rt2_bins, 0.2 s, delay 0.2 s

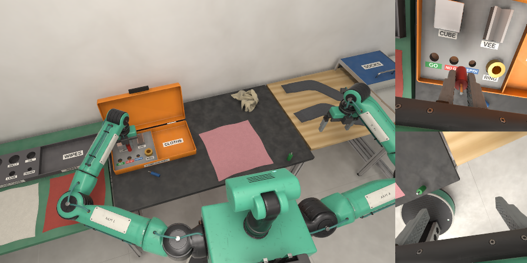R 429 -500 234, -1 0 -100, -10 -100 0, 110. L 575 435 117, 0 0 -100, 13 -99 0, 18. Base. Camera -170 224 1142, 60 -10 -79, -17 -98 0

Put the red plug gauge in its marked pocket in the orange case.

0 128 128 128 128 128 128 0 128 129 115 128 128 128 254 128 128 128
